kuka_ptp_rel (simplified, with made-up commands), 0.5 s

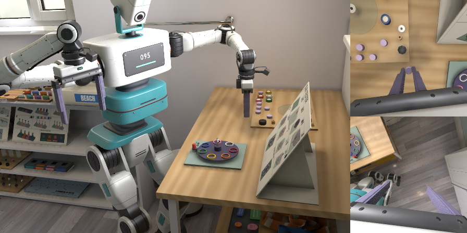R joints 171 83 -132 128 -59 115 -132, 262 -359 304, 0 0 -100, 0 -100 0, 128. L joints 89 84 -98 121 -95 82 -104, 350 385 72, 0 1 -100, 63 -78 0, 24. Torso joints 334. Base. Camera 1287 -889 748, -68 61 -40, 69 72 -7

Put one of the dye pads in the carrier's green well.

R: PTP_REL {A1 -0.04, A2 0.18, A3 -0.06, A4 0.12, A5 -0.15, A6 0.00, A7 -0.01}
L: PTP_REL {A1 1.50, A2 -19.28, A3 -2.01, A4 3.68, A5 -0.55, A6 -0.21, A7 17.66}
L: GRIP(15.7)
SET_torso({t1 1.0})
